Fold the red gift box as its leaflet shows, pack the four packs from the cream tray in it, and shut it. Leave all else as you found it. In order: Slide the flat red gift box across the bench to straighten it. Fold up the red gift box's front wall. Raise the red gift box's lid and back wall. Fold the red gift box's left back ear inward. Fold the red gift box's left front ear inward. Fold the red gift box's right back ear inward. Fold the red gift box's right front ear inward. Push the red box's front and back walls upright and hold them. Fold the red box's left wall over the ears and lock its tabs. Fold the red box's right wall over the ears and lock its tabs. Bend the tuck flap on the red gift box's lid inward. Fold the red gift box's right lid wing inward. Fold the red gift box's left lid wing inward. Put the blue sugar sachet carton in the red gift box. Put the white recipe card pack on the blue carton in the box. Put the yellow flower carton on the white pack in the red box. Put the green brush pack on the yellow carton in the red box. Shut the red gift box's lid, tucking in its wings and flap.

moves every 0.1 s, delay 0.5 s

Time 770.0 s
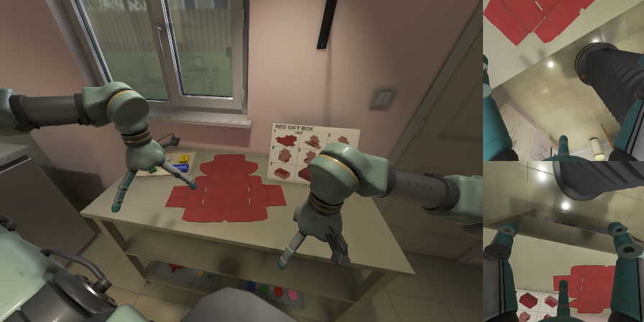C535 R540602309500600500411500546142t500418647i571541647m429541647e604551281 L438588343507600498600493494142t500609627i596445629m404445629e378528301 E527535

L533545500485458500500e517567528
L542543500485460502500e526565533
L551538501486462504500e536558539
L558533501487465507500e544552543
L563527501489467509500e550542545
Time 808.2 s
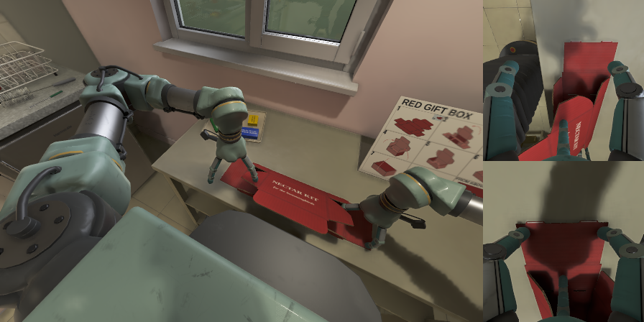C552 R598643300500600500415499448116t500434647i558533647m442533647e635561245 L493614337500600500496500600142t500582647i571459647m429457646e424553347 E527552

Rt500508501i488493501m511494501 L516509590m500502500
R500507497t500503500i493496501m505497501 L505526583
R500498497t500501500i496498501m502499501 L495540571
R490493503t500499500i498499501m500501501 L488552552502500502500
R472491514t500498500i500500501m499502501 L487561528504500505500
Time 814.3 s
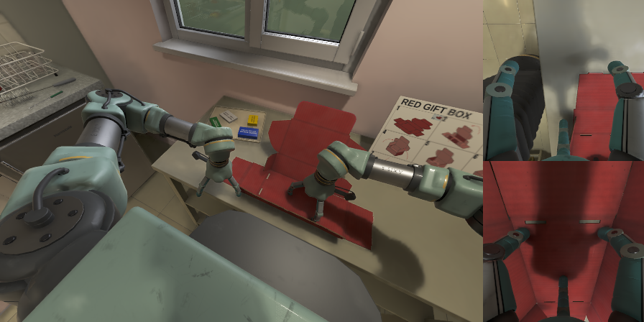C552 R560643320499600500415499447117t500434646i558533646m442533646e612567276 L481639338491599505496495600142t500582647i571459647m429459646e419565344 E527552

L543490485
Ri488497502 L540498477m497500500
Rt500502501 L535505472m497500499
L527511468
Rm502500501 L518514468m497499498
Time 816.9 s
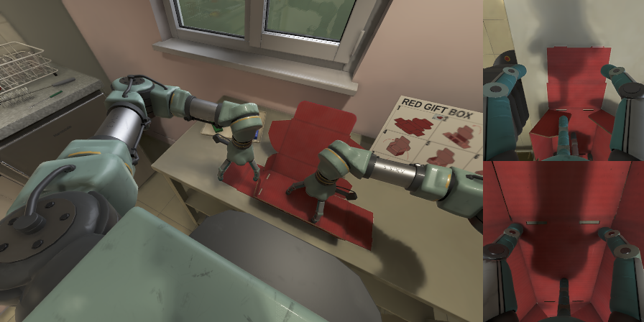C552 R562641318500600499415500447142t500419647i561539650m429543647e613565274 L496625343491599505496495600122t500569647i560465647m440466647e432558349 E527552

R578498460t500501500i501500499 L566501480498500495500t500492500i497501500
R576500463499500499500 L564503480498500495500t500501501i495503500m506503500
R568500487 L554513483498500495500t500493500i484510498m516509498
R559501516 L541525487t500497500i501500500m500499500
R549501544 L524538492i505497500m495497500
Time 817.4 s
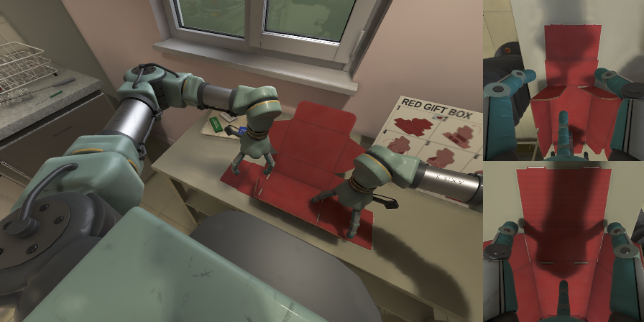C552 R587637306508600496416505446142t500418647i570541647m429542647e627556258 L512617339494600503496497600096t500559646i547473647m452472646e447555352 E527552

R542501560 L511547497
R532501565 L503551499
R522500563 L500550499
R502499551 L499542498
R485499538 L499533498
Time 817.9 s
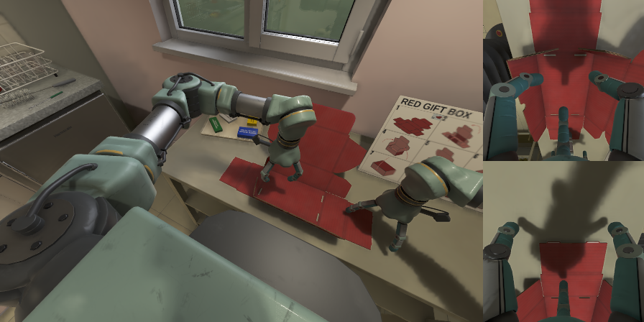C552 R612637304508600495416505446142t500418647i571541647m429541647e633554246 L532623333499600500496500600085t500553647i543475647m457475646e464562351 E527552

R480499522 L499526499
R484499511 L499521499
L499514499
Lm499500501
Li499500501
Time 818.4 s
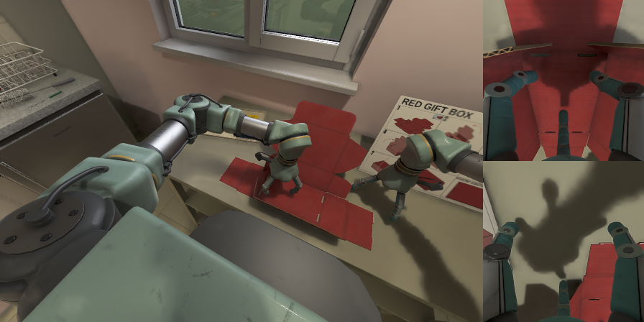C552 R620638325508600495416504446142t500418647i571541647m429541647e625556261 L533641333499600500496500600090t500553647i546474646m454473646e465573348 E527552

hold
Li498500502
Lm498500502
hold
hold
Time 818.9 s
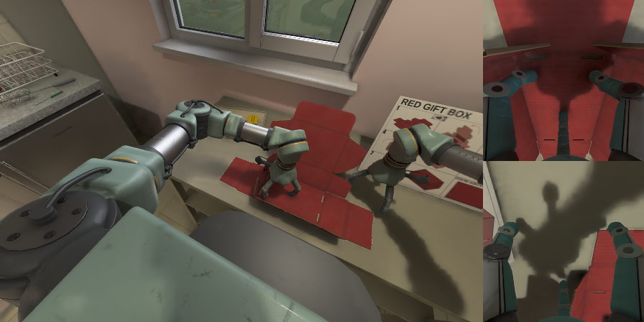C552 R616638329509600495416505446142t500418647i571541647m429541647e623557266 L534644333500600500496500600090t500553647i547474645m455474646e466576348 E527552

R500498499 Li497500502
Lm497500502
hold
hold
Li496500502
R499499500 Lt500499500m496500501
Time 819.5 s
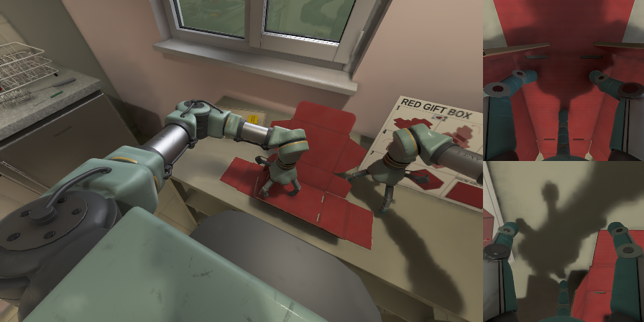C552 R616638329509600495416505446142t500418647i571541647m429541647e623557266 L534643333500600499496501600090t500553647i547474646m455474646e466575348 E527552

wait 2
R491499484 Lm495500501
R484500470 Li496500501
R481500463
R482500465 Li495500501
R482498468m501500500 Lm494499501
R480495470
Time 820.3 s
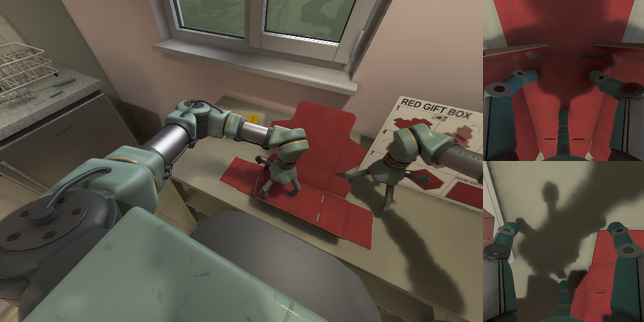C552 R616638328509600495416505446142t500418647i571541647m429541647e623557265 L534643333500600499496501600090t500553647i547474647m455474647e465575348 E527552

R475488475
R471482483m500501499e502487498
R467476496m500502499
R464476508 Lm494499501
R461483517m498503499 Li495500501
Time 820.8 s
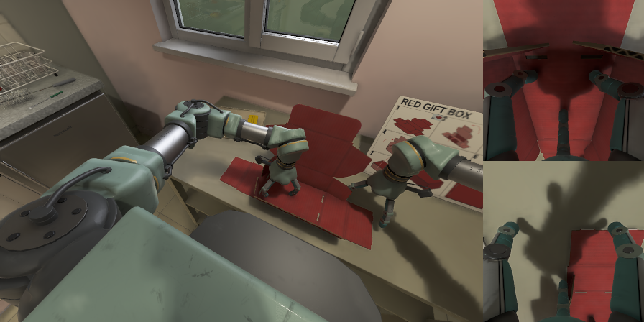C552 R609638315509600496416505447142t500418647i571541647m429540647e629556257 L534643333500600499496501600090t500553647i547474647m455474647e465575348 E527552

R459492522m498503499 Lm493499501
R462503525m497503499
R467511527m497503498 Li494500501
R475517528
R485517523 Lm493498500
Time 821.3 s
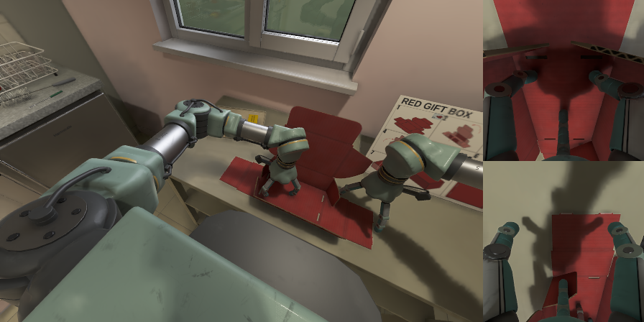C552 R597630313509599496416505447142t500418647i571541647m431540647e628550259 L534643334500600499496501600090t500553647i546473647m455474647e465575348 E527552

R503502500m497501499
R519487474
R531488452
R534499442m500499500 Lt500501500m493499501
R533512438m501498501
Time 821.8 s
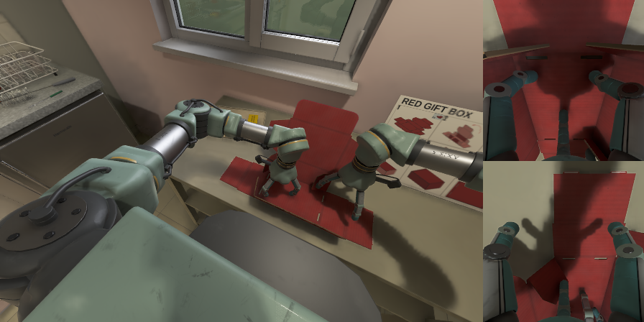C552 R586634323509599495416505446142t500418647i571541647m429542646e619554271 L534643333500600499496501600090t500553647i546473646m454474647e466575348 E527552

R530518437
R524516434m501499501
R516513432
R505508431
R494504431
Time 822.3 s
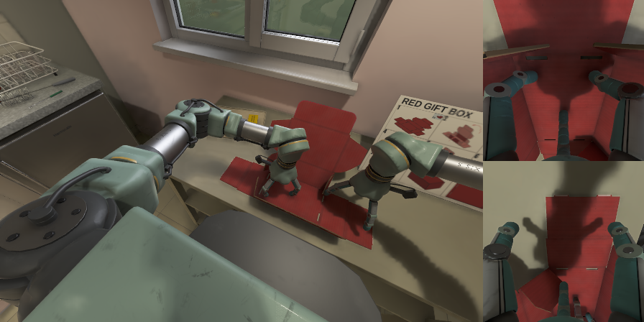C552 R595633309509600496416505446142t500418647i571541647m427542646e629552257 L534643333500600499496501600090t500553646i546473646m454474646e466575348 E527552

R483500435e510501461
R474498442e506500474 Li495500502
R466499464e498505501
R463501490e494508523 Lm493498502
R476501518
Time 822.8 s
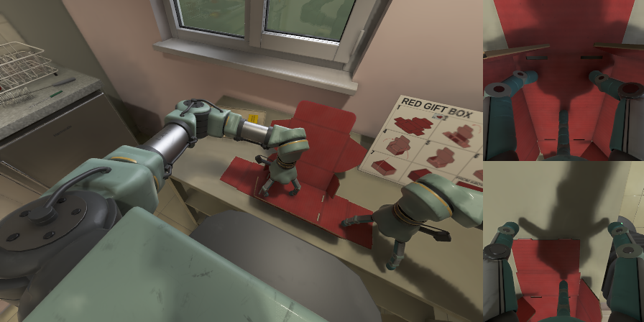C552 R601638284509600496416505446142t500418647i571541647m428542646e638555236 L534643334500600499496501600090t500553646i546473646m454474646e465575348 E527552

R494499537
R509497545
R514494544 Li495500501m492497501
R508489542m500499500
R499485540m500499500
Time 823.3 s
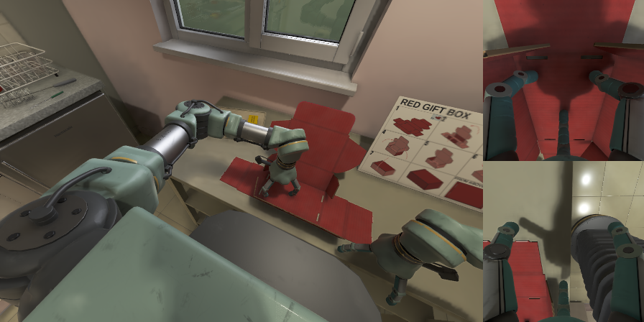C552 R590639272509600496416505446142t500418647i571541647m428541646e638557235 L534643334500600499496501600090t500553646i546474647m454474647e466576349 E527552

R487481537
R476481533 Lm492497500
R467486528
R461494523m497500499
R458502516
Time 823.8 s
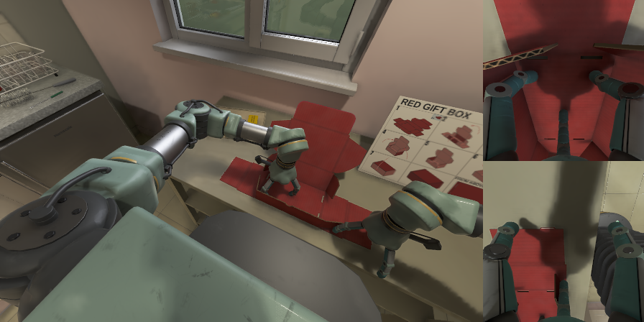C552 R593636287509599495416505446142t500418647i571541647m430541647e635555244 L534643334500600498496502600090t500553646i546473647m454474647e465576348 E527552

R458509509500500500500e478509535
R461513500m496501498e480511529
R469514495m496502498e485513520
R493504498
R518493503m498503499
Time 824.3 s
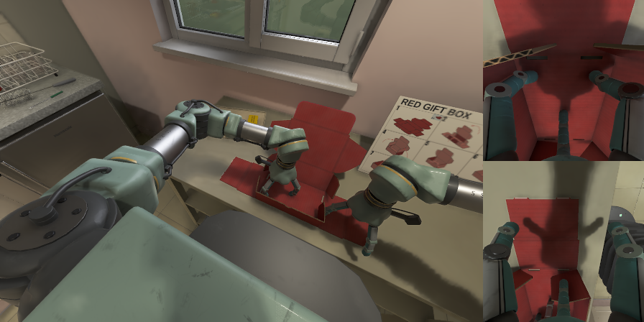C552 R582632298509599495416505446142t500418647i571541647m431540648e628554258 L534643334500600499496501600090t500553646i546473647m454474646e466575348 E527552

R541485499
R550485491m500502500 Li496501501
R541489488m501501500
Rm502500501
R511497496m502499501 Lt500500501
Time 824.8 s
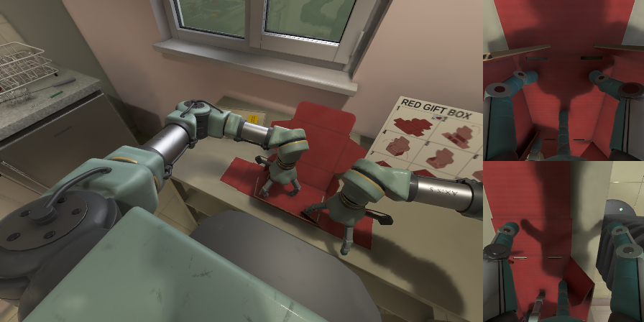C552 R573635298509599495416505446142t500418647i571541647m427540646e624557264 L534644333500600499496501600090t500553646i546473647m454473646e466575348 E527552

hold
R501499500
hold
hold
R511497492t500492495i507504495m493504495
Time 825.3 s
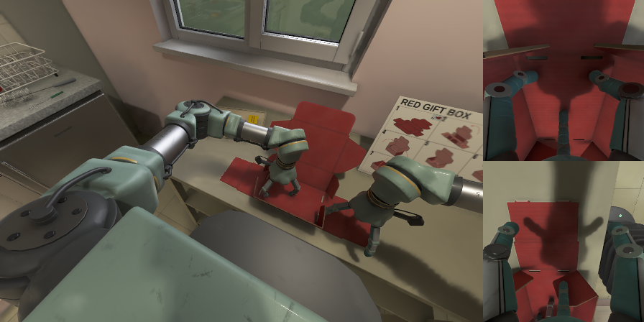C552 R586632296509600495416505446142t500418647i571541647m428542646e631553254 L533644334500600499496501600090t500553647i546474646m454474646e465576348 E527552

R521495485500498500500t500482489i515508489m486508489 Lt500499500
R529495485500491501500t500476483i522512484m479512484
R530498490501482502500t500480485i519511486m482511486
R527503500501472504500t500490491m488507491 Lt500500499i496501501
R523507508502465505500 Lm492498501
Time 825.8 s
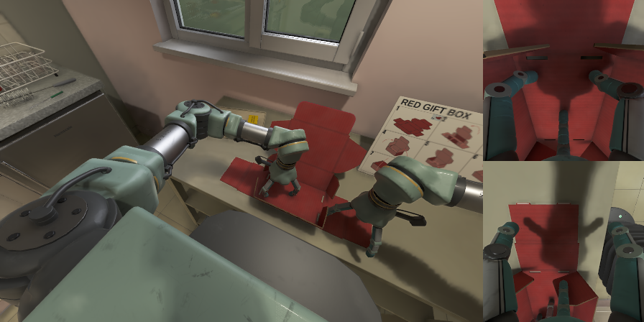C552 R587632295509599495416505446142t500416645i572542646m427542646e631553253 L534644334500600499496501600090t500553647i546473646m454473646e466575348 E527552

R520509514502460505500
R518510516502458505500
R518510517502458505500e501497499
R518510517502457505500
R518510517502457506500
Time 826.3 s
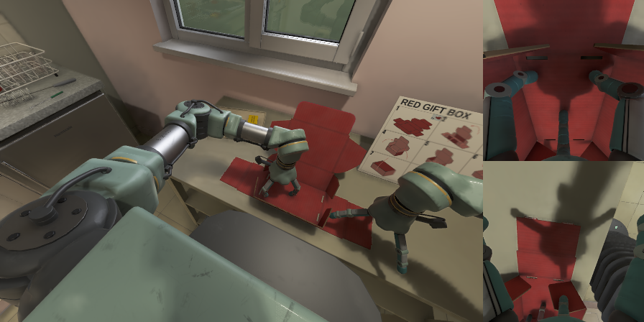C552 R597632293506600498431503428142t500391627i595555629m404555629e636551243 L534644334500600499496501600090t500553646i546474646m454474646e466576348 E527552

R517510517502457506500 Lt500500501
R517511518502458506500
R515511518502459505500 Lm492497501
R507511520502465505500
R495512522502473504500
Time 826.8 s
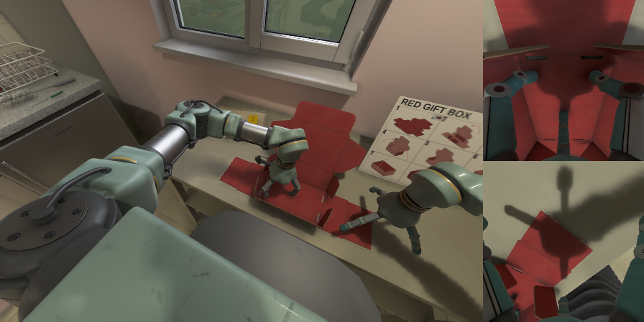C552 R604635299499600502478502402142t500391627i596555629m404556629e636550241 L534643334500600498496502600090t500553646i546474646m454474646e465575348 E527552

R481511523502486503500
R470510522501496502500
R465508520501502501500
R464506519501504501500 Lt500501500
R466504517
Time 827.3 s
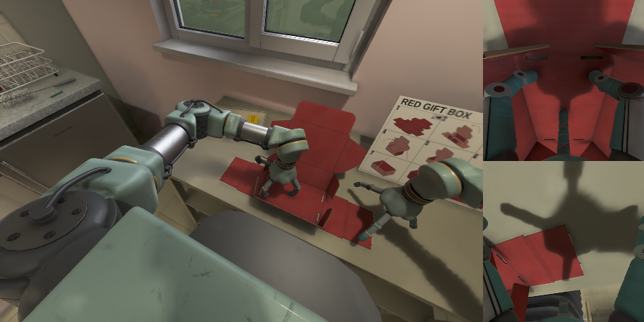C552 R609639305491600502524504403142t500391627i596555629m404556629e635551244 L534643334500600499496501600090t500553647i546474646m454474646e465575348 E527552

R468503515 Lm492497502
R474502505501501499500
R480501495503501498500
R482501486505499497500
R483502481505498496500
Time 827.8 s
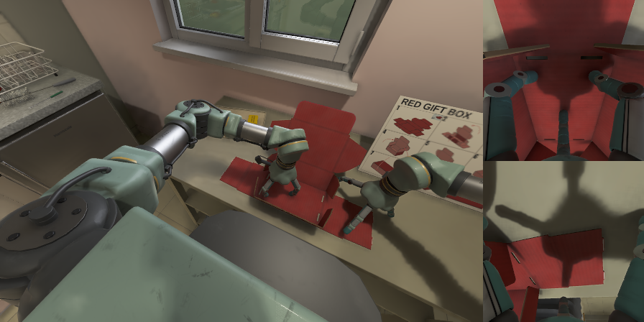C552 R597643314489599503529506405142t500391627i596555629m404556629e630555254 L534643333500600499496501600090t500553647i546473646m454474646e466575348 E527552

R482503481506499494500 L498512499m490496501
R482504483506502494500 Lm490496500
R480503486504508495500 Lm490496500
R478503490502513497500e495503509 Lm490496500
R478502494500514498500e492504514 Lt500499499i494501501
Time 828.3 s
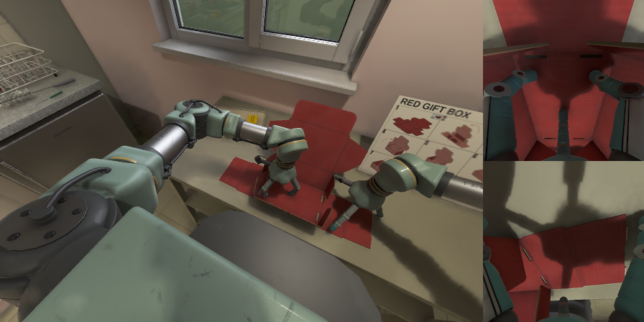C552 R590643313490599508525510404142t500391627i596555629m404556629e630556254 L533643334501600499496501600090t500553647i547474647m456474647e464576348 E527552

R481501498499513499500 Lm489496500
R486498501496508501500 Lt500499500
R490495503494502504500
R491492504492499510500 Lt500500501i495501502
R491489503491499516500t500501500m497498498
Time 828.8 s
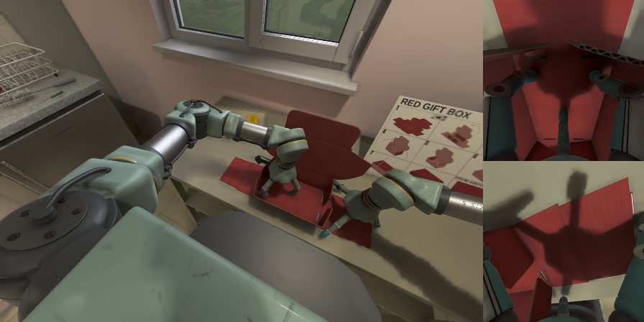C552 R584644308496599516511516402142t500391627i596555629m404556629e631558253 L533643334500600499496501600090t500553647i547473646m455474647e465576349 E527552

R489487502490500520500m496498497 Lt500501500
R488486501490502521500
R487488502492504516500m495498496 Lm493497501
R487491502496506510500t500498499 Lm494497501
R489497502499506505500 Li494501501m496498501
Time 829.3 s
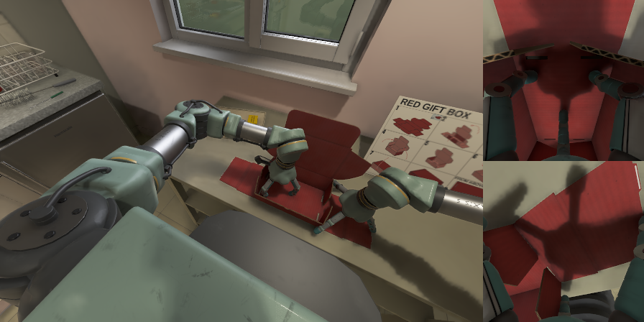C552 R581643308489599511502511401142t500391627i596555629m407556631e630559253 L533643334500600499496501600091t500553647i546473647m453473646e465576349 E527552

R491501501502504504500m495502496 Lt500497500i495502500m502501500
R494504501503502504500m495504495 Lt500493500i491505500m510505500
R496505501504500504500t500499499m496504495 Lt500489500i486508499m515508500
hold
R497504500503499503500i497499502 Lt500494500i488505500m512506500
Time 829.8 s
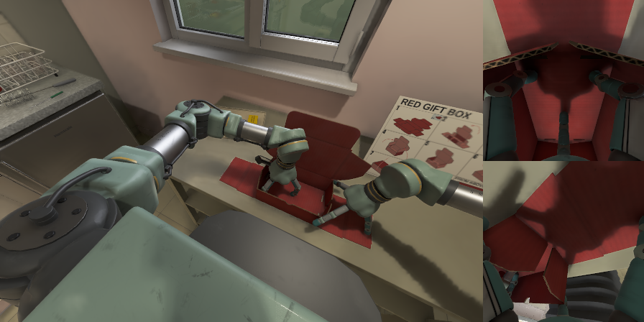C552 R577640308470595504493502400142t500391627i596555629m406552631e631561250 L534643334500600499496501600093t500553646i546473647m449472647e465575348 E527552

Ri496498504 Lt500499500i495502501m509504500
Ri496498504 Lt500501500i499500501m505502500
Ri495498504m497502496 Lt500502500i500499501m502501501
Ri495497504 Lt500503500i501499501m501500501
Ri494497505m496503496 L496509500i502498501
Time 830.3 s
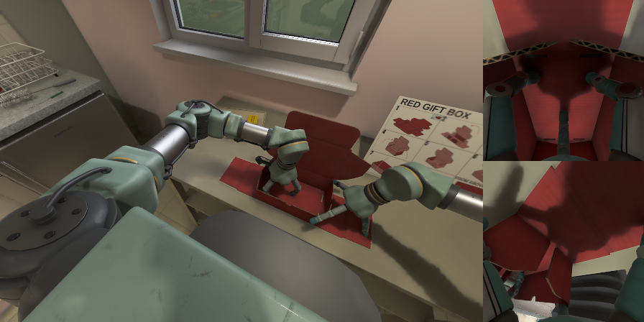C552 R576641309467594507490504401142t500391627i598557626m405554629e632563249 L534644334500600500496500600081t500547647i541477645m455474646e466576348 E527552

Rt500498498 L497499500t500505500i504497501m498499501
R497505500502499503500i494497504 L498487500500499500500t500509500i507495501m494497501
Ri494496505m499501498 L498468500500499499500t500511500i510493501m492495501
R496504499m500500499 L499449499499499497500m492495500
Ri495495505m501500500 L500436498499499496500i505497500m496497500
Rt500498498 L497434498498500496500i502499500
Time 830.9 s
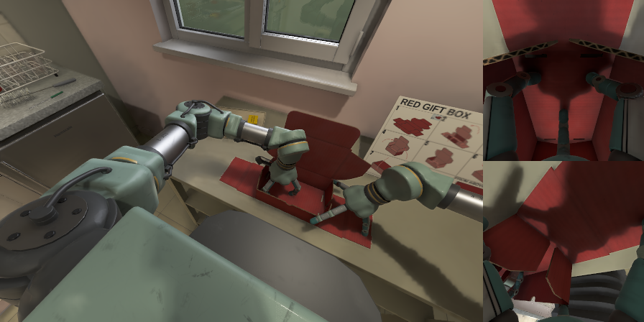C552 R576640309468594507490504401142t500391627i597557627m402556626e632562249 L534644334500600500496500600082t500549646i541477645m456475646e465576348 E527552

Ri495495505 L486441504498500497500
L471452513
Ri494495505m497501497 L452468523
Ri494494505 L437482531500500501500
L429495535501500502500
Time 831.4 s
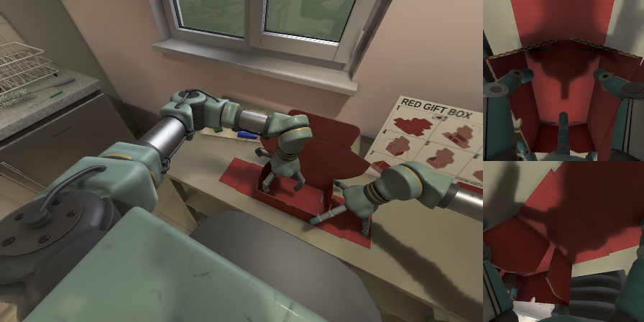C552 R576640308468595506490503401142t500391627i596556628m405555629e632562249 L534627333503600499495502600104t500560646i552470646m448470647e463566350 E527552

Rt500496497m497502497 L425504537502500503500
L426514537502500504500
L427522537502500505500
Rt500497497 L429528536502500505500
Rm500500499 L429531536502500505500
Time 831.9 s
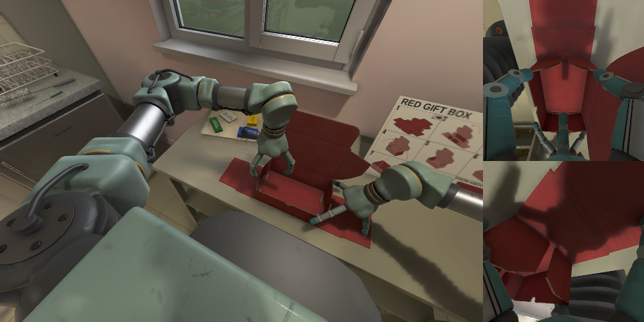C552 R576640308468595506490503401142t500392628i596555628m405555629e632562249 L517615341504600498495502600104t500560646i552470646m448470647e445558352 E527552

L429532536503500505500
Rm500500499 L429532536503500505500
Rt500497496i495496504 L430532536503500505500
Rm497502497 L433530534503500505500
Rt500497496m497503496 L450522525
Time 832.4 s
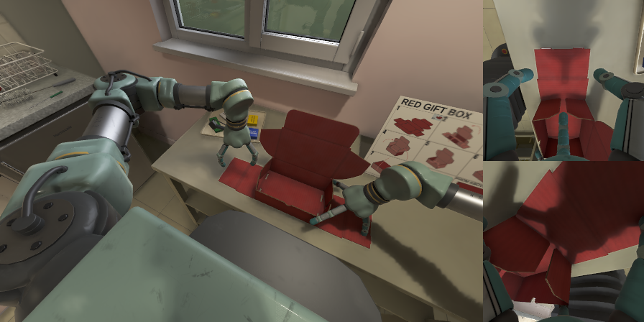C552 R576640308469595506490503401142t500391627i595555629m403556627e632562249 L490623355499600500495500600104t500560646i552470646m448470647e421558346 E527552

Rt500496495m497503496 L470513515
L487505506
hold
Rt500494494m496502496
Rt500493494
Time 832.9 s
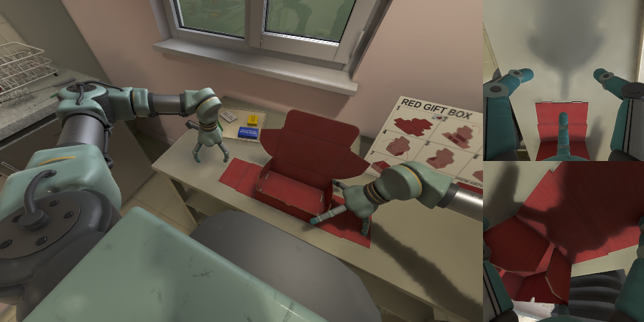C552 R576640308469595506490503401142t500393628i595555629m405555629e632562249 L465635369493600503495496600104t500560646i552470646m448470647e406560338 E527552

Rm496502496 L500499499t500503500i503498500m497499500
Rt500493493 L499503498t500511500i510494500m490494500
L499508496500499500500t500519500i517490500m483491500
Rt500493493i496497504 L498512495499499499500t500517501i516491500m485491500
L498514495t500510500
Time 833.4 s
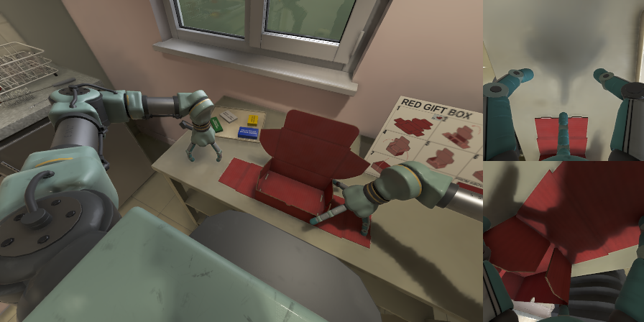C552 R576640308469595506490503401142t500393628i595555629m405555629e632562249 L462636370493600504495496600104t500560646i552470646m448470647e405560337 E527552

L500513495t500503500
Rt500493493 L502511496t500502500
L506507495t500501500
Rt500493493i495496505m498501498 L507504495
L509502495
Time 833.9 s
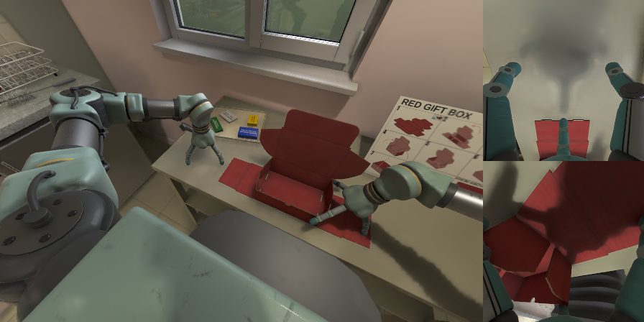C552 R576640308469595506490503401142t500392627i596556628m404556628e632562249 L461640369493600503494496600142t500581647i571459646m430459647e404562337 E527552

Rt500493493i494495505 L508500495
Rm499500499
Rt500493493
Rm500499500 L502499499
Lm499500499
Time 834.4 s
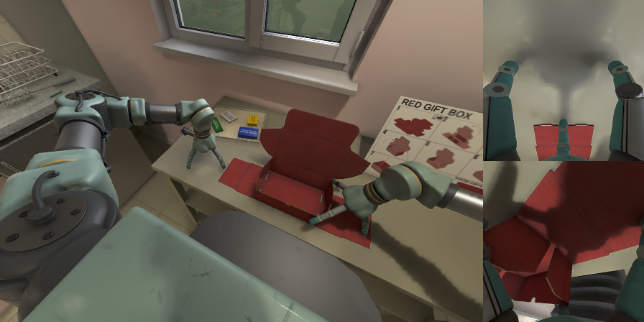C552 R576640308468595506490503401142t500391627i596556628m403556627e632562249 L463643368493600503494497600142t500582647i571459647m429459647e405563337 E527552

Lm498499499
Rm500500499
Lm497499499
Rm499501498 L502499498
Rm497502497 L503498497m496499498
Rm496503496 L504495497500500499500
